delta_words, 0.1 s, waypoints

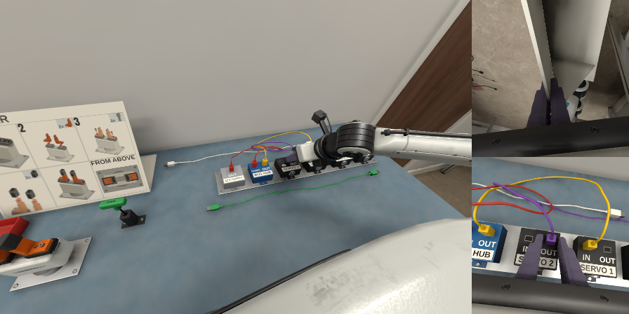R 215 422 404, -13 81 57, 97 0 23, 28. L -560 524 -341, 53 85 -3, -37 27 89, 3. Base. Head -20 46. Camera 1333, 0 72 70, 100 0 0

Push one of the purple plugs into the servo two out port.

R right 2 up 6 near 2 L right 1 up 1 tipaway 0 close 2 B500500500 E501500
